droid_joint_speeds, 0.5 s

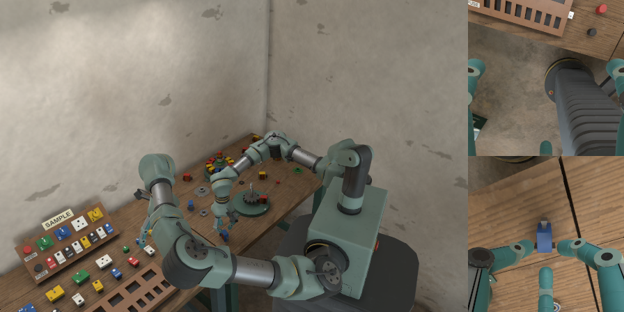R joints 94 24 -108 93 -114 87 -162, 518 -101 74, 0 0 -100, 90 43 0, 32, tips 0 -25 146, 20 12 146, -21 12 146. L joints 128 42 -105 88 -107 126 -59, 490 263 380, 0 -1 -100, 50 -86 0, 142, tips 0 82 147, 71 -41 147, -71 -41 147. Torso joints 373. Base. Camera -61 844 1159, 40 -73 -55, -88 -47 -2

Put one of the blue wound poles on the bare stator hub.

[-0.07, -0.01, -0.02, -0.03, -0.03, -0.06, -0.01, 0.85, 0.000, 0.012, 0.001, -0.007, -0.004, 0.002, 0.007, -0.004, 0.002, 0.00, 0.00, 0.00, 0.00, 0.00, 0.00, 0.00, 0.00, 0.000, 0.000, 0.000, 0.000, 0.000, 0.000, 0.000, 0.000, 0.000, 0.000, 0.000, 0.000, 0.000]
